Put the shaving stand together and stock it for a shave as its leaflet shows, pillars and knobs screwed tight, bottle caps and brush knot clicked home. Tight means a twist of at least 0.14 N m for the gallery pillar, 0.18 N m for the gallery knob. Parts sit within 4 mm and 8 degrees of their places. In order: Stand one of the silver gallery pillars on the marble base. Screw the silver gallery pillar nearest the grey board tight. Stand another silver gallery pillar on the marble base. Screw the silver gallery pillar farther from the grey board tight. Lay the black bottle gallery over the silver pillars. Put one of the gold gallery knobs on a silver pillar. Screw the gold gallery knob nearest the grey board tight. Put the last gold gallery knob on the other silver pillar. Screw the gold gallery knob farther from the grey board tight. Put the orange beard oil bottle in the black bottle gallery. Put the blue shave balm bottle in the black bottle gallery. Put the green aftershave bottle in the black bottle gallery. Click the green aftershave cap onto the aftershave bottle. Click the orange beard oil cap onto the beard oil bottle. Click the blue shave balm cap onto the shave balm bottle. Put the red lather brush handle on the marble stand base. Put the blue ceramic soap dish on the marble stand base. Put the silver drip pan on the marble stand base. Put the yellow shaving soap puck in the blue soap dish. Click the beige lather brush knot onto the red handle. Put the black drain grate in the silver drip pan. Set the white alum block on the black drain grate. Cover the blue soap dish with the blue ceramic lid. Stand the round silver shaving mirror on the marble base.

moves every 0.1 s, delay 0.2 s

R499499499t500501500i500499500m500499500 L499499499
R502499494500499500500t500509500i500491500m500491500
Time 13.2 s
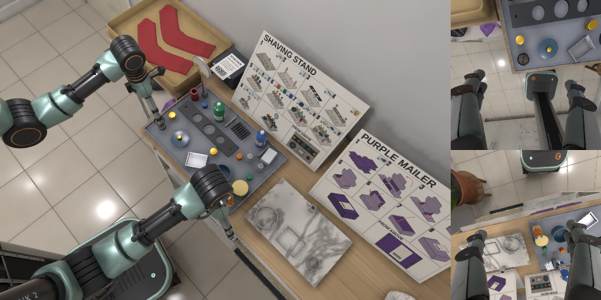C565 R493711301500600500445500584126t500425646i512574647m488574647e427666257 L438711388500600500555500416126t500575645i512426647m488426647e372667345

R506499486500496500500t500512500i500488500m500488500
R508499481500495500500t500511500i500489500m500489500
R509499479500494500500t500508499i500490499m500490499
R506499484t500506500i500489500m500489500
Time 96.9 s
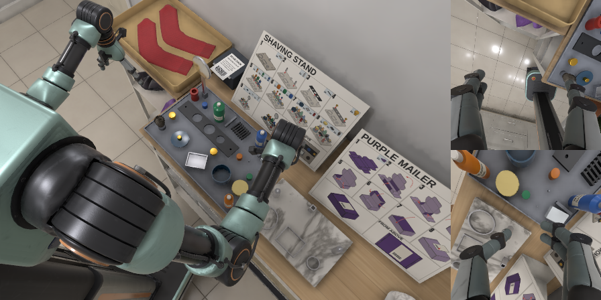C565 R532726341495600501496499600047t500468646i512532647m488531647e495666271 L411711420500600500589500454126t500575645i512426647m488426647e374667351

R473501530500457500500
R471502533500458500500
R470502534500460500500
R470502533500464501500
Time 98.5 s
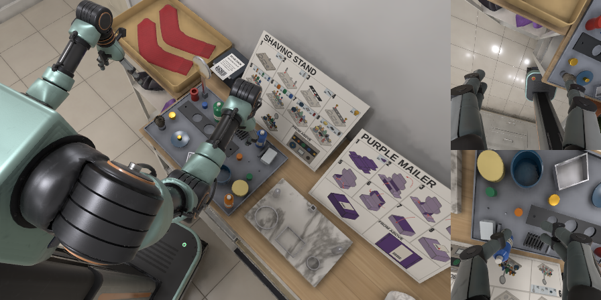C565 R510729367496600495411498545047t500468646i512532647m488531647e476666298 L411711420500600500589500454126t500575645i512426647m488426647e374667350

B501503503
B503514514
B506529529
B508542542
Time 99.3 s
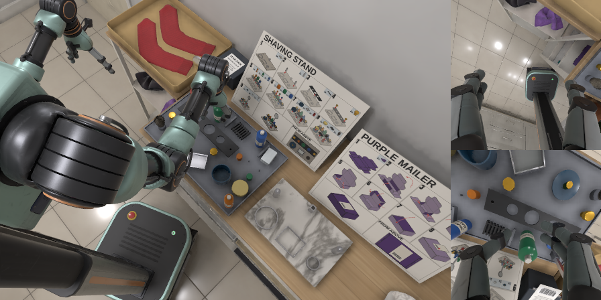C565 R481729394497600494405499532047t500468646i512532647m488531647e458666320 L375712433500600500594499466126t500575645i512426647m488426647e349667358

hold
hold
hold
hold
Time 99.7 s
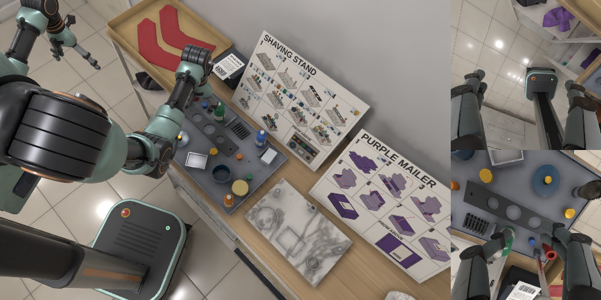C565 R480729394496600495405498531047t500468646i512532647m488531647e456667322 L373710432500600500595500468126t500575645i512426647m488426647e347667358

hold
hold
hold
hold
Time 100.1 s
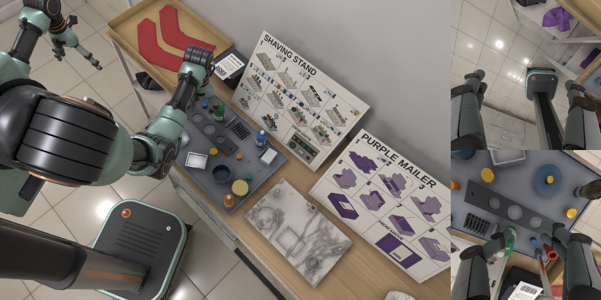C565 R478729396497600494405499531047t500468646i512532647m488532647e455666323 L371711433500600500595500468126t500575645i512426647m488426647e346667359

hold
R500500499500488500500
R497501499500474500500
R496502499500460500500
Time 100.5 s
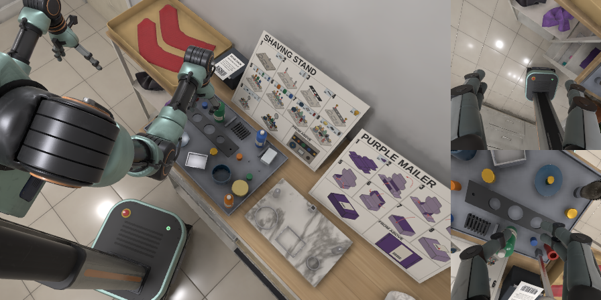C565 R479729395497600494403498525047t500468646i512532647m488532647e455666323 L372711432500600500595500468126t500575645i512426647m488426647e346667358

R497504498499451500500
R499504498499448500500
R499505498500452500500
R499509498500465500500
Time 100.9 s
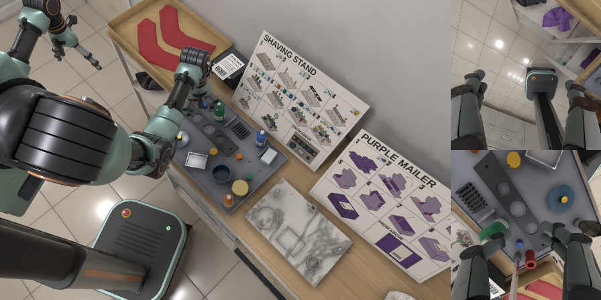C565 R478731395501600492408498461047t500468646i512532647m488532647e453666323 L372711433500600500595500468126t500575645i512426647m488426647e346667358

R499515499500479499500
R500522499
R500527499500497500500
R500518499
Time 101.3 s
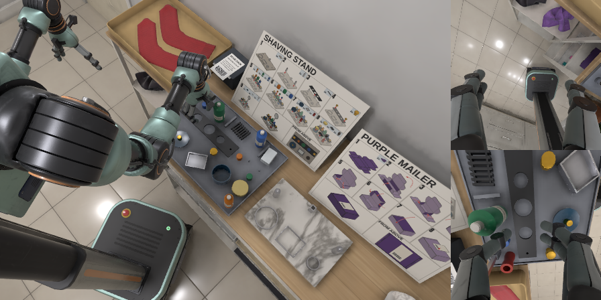C565 R478737395504600493427498431047t500468646i512532647m488532647e452666323 L372711433500600500595500468126t500575645i512426647m488426647e346667358

hold
hold
hold
hold
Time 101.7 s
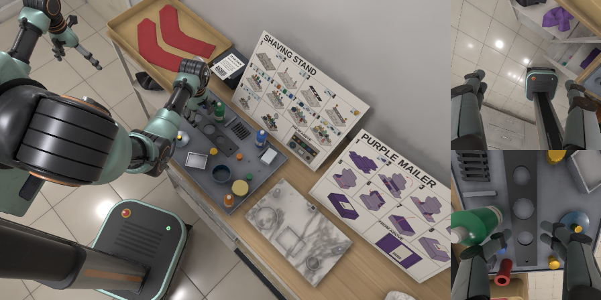C565 R478742395504600493428498431047t500468646i512532647m488532647e453666324 L372711433500600500595500468126t500575645i512426647m488426647e346667358

hold
hold
R500499500
hold
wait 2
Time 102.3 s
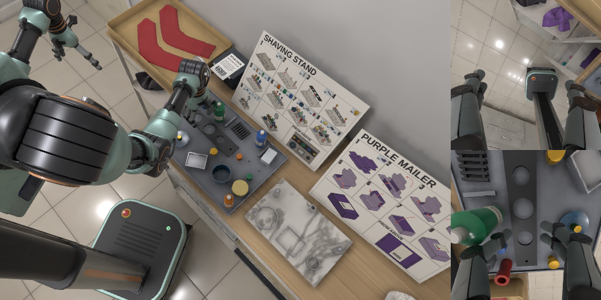C565 R478742395504600493428498431047t500468646i512532647m488532647e453666324 L372711433500600500595500468126t500575645i512426647m488426647e346667358

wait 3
R498506499
R497514500
R497519500
R499517500
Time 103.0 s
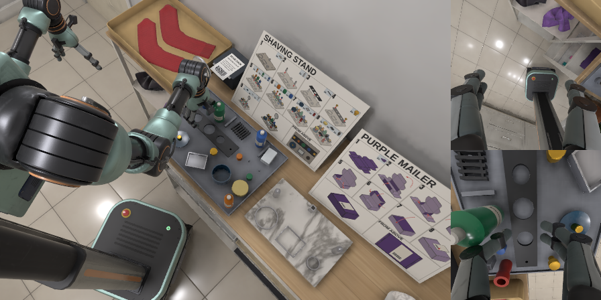C565 R477745395504600493428498431047t500468646i512532647m488532647e453666325 L372711433500600500595500468126t500575645i512426647m488426647e346667358

R500512499
R500507499
hold
R499501498
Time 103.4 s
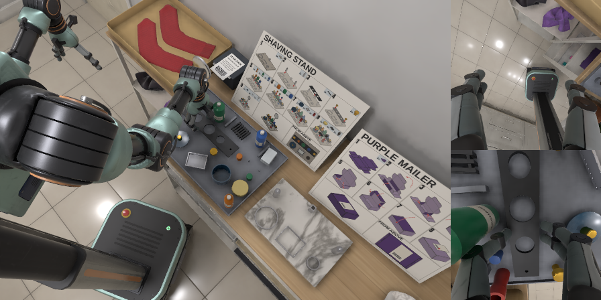C565 R477751395504600493427498431046t500468646i512532647m488532647e454665327 L372711433500600500595500468126t500575645i512426647m488426647e346667358

R499501498500501500500t500499500
hold
Rt500499500
Rt500504500i500495500m500496500
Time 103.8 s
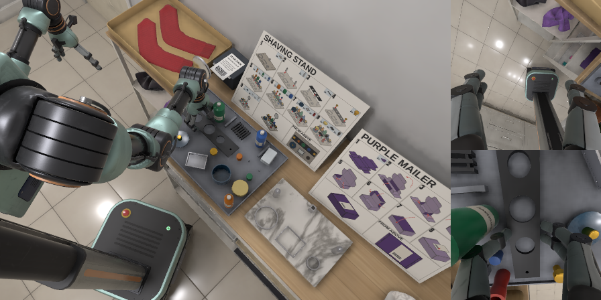C565 R477751395504600493427499432047t500468645i512532647m488532647e454665327 L372711433500600500595500468126t500575645i512426647m488426647e346667358

Rm500495500
Rt500505500i500495500m500495500
Rt500505500i500495500m500501500
Rt500505500i500495500m500501500
Rt500505500i500495500
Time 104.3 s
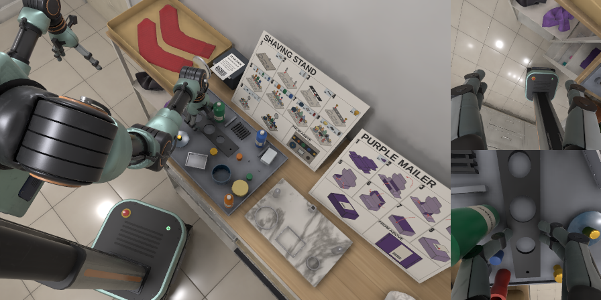C565 R477751396504600493427499432040t500470645i512527647m488529647e454665327 L372711433500600500595500468126t500575645i512426647m488426647e346667359

Rt500505500i500499499
Rt500505498i500494498m500496499
Rt500516495i500486496m500488497
Rt500525490i500479493m500480494
Rt500527489i500477492m500481494
hold
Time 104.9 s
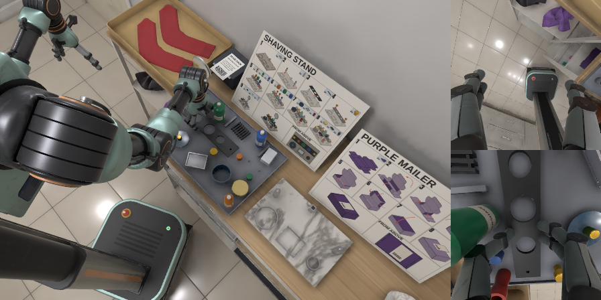C565 R477751396504600493427499432037t500473645i512526647m488527646e454665327 L372711433500600500595500468126t500575645i512426647m488426647e346667359

hold
R499499497
R499494497
R499481498
R500468499
R501460498500503500500
R504459495500507500500
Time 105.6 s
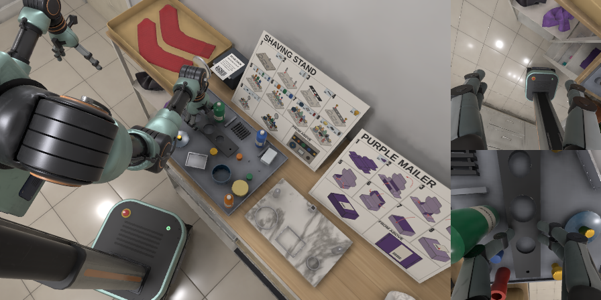C565 R477746395504600493427498432036t500473645i512526647m488527646e452666325 L372711433500600500595500468126t500575645i512426647m488426647e346667358

R512457488500514500500
R521458479500520501500
R529463473500525501500
R534469468500530501500
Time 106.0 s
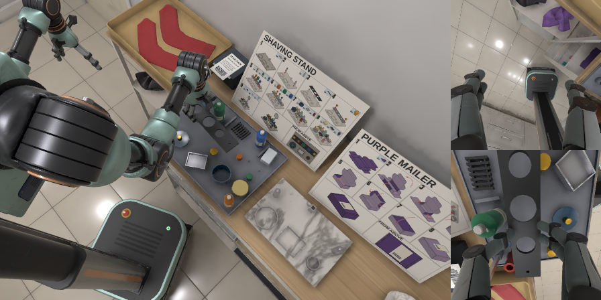C565 R480729392503600493418499443036t500473645i512526647m488527646e455668319 L372711433500600500595500468126t500575645i512426647m488426647e346667358

R536477466501532500500
R537482465501534500500
R535486466500534501500
R535489466500535501500
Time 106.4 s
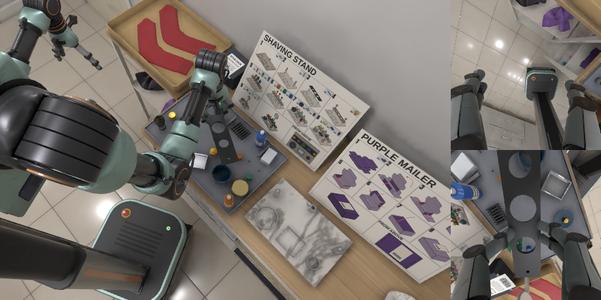C565 R494717379500600494401499484036t500473645i512526647m488527646e471668305 L372711433500600500595500468126t500575645i512426647m488426647e346667359

R536491466501536500500
R536493466501537500500
R536494465501538500500
R535496465500537500500
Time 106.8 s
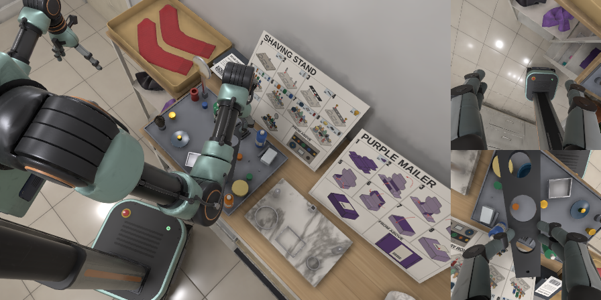C565 R510713365497600497406498535036t500473645i512526647m488527646e491659288 L372711433500600500595500468126t500575645i512426647m488426647e346667359

R534498466500536500500
R535500466501536499500
R536501465501536499500
R536503464500535499500
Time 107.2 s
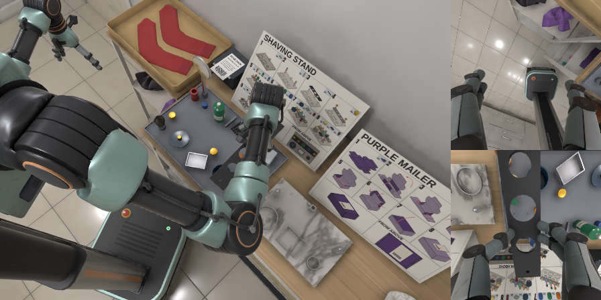C565 R525712351496600499437498578036t500473645i512526647m488527646e507642273 L372711432500600500595500468126t500575645i512426647m488426647e346667359

R536505463500533499500
R537508463500532499500
R537513464500529500500
R536519465500525500500
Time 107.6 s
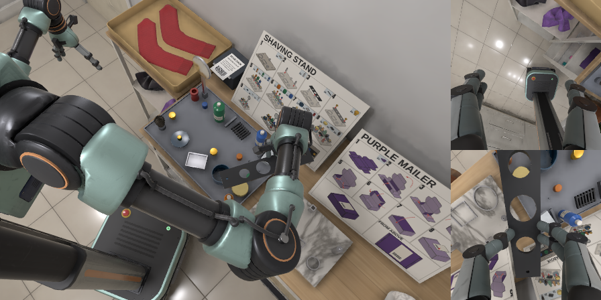C565 R541714336497600502483498598036t500473645i512526647m488527646e516623266 L372711432500600500595500468126t500575645i512426647m488426647e346667359

R526522474500518499500
R514521484500512499500
R504513493
hold
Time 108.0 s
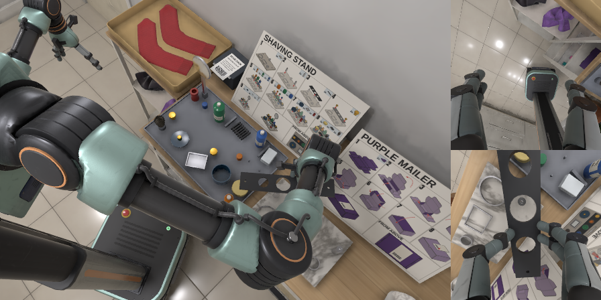C565 R554723323498600503516498599036t500473645i512526647m488527646e515627265 L372711433500600500595500468126t500575645i512426647m488426647e346667359

hold
hold
hold
hold
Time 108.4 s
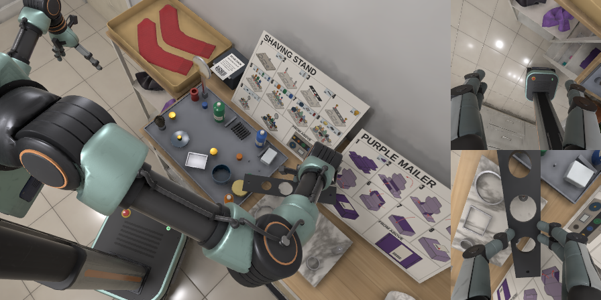C565 R555725323499600503518498598036t500473645i512526647m488527646e514628265 L372711433500600500595500468126t500575645i512426647m488426647e346667359

hold
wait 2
R503496489500506500500
R509494478500513500500
R515493468500521499500
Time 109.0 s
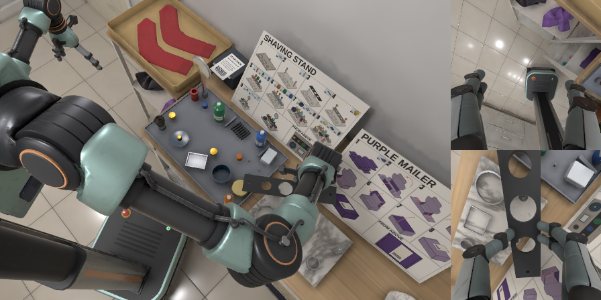C565 R556725321499600503521498598036t500473645i512526647m488527646e514626265 L372711433500600500595500468126t500575645i512426647m488426647e346667359

R518493463500528499500
R519495461500531499500
R518498462499530499500
R513504472499521500500
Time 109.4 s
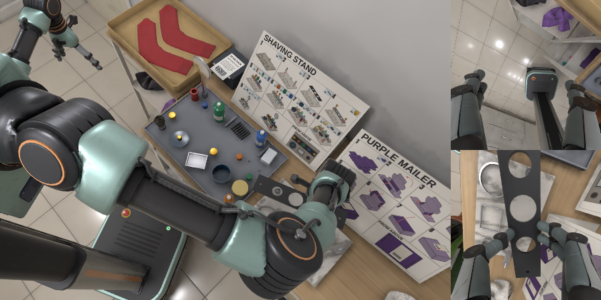C565 R564723307501600503556497583036t500473645i512526647m488527646e519613263 L372711432500600500595500468126t500575645i512426647m488426647e346667359

R508507482500513500500
R502506491500506500500
hold
hold
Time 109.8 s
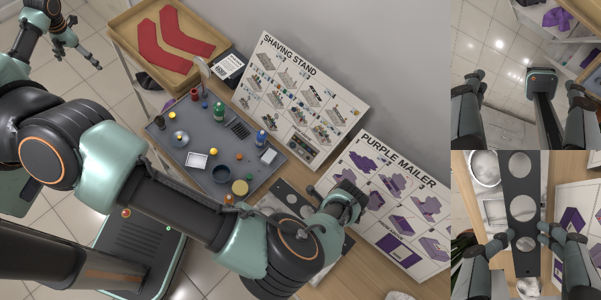C565 R568726298501600502573498569036t500473645i512526647m488527646e518616262 L372711433500600500595500468126t500575645i512426647m488426647e346667359

hold
hold
R499498499
hold
hold
